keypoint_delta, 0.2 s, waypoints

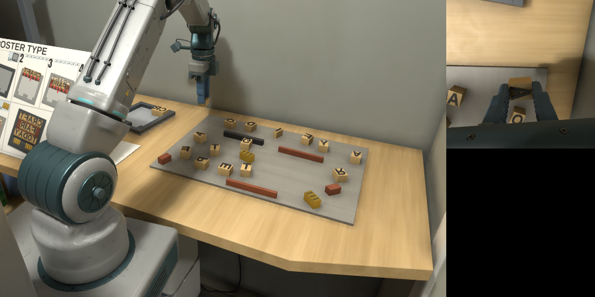R -53 414 1011, 1 100 0, 31 0 95, 29. Base. Camera 503, 1 51 86, 100 -2 0

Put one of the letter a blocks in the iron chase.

R439504521499500504503500493 B500500500
